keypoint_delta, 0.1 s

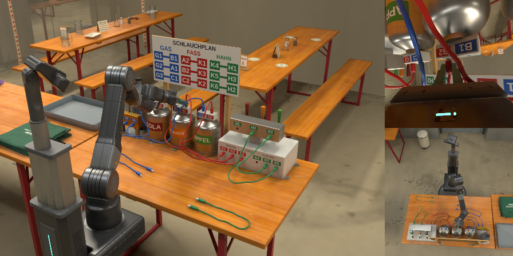R -45 844 2068, 78 44 45, -50 0 87, 15. Base. Camera 1099, 0 43 90, 100 1 0

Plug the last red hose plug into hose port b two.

R501509500493503511507503487 B500500500
